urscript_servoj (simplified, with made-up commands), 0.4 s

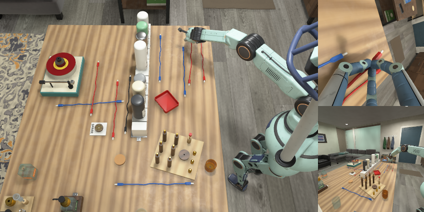R joints 0 68 47 130 -28 -49, 804 -96 88, 57 -37 -73, -15 -93 35, 0, tips 0 -7 145, 3 4 143, -8 7 146. Torso joints 285. Base. Camera -39 936 1469, 37 -34 -87, -68 -74 0
servoj([0.0056, 1.1908, 0.8263, 2.2679, -0.4943, -0.8634])
rq_move(255)
set_thumb([0.000, -0.007, 0.145])
set_index([0.003, 0.004, 0.143])
set_middle([-0.008, 0.007, 0.146])
set_torso([0.285])
set_base([0.000, 0.000, 0.0000])

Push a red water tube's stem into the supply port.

servoj([0.0040, 1.0029, 1.0890, 1.8921, -0.3733, -0.5540])
set_thumb([0.000, 0.005, 0.138])
set_index([-0.002, -0.001, 0.138])
set_middle([0.008, -0.004, 0.134])
